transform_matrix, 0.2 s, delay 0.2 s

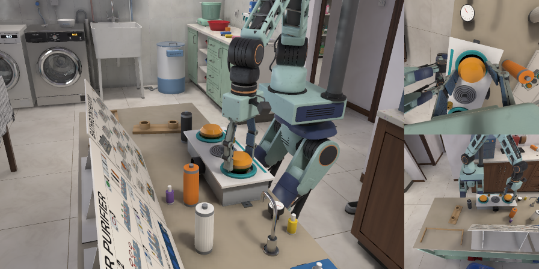R 394 375 928, 0 0 -100, 88 47 0, 80. Base. Camera 753 1117 1361, -29 -86 -41, -95 31 2
matrix: -0.470 0.882 -0.005 0.394 0.882 0.470 0.001 0.375 0.004 -0.004 -1.000 0.928; gripper: 0.080
base: 0.000 0.000 0.000

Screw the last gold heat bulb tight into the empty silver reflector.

matrix: -0.820 0.572 0.003 0.394 0.572 0.820 0.004 0.375 0.000 0.005 -1.000 0.928; gripper: 0.066
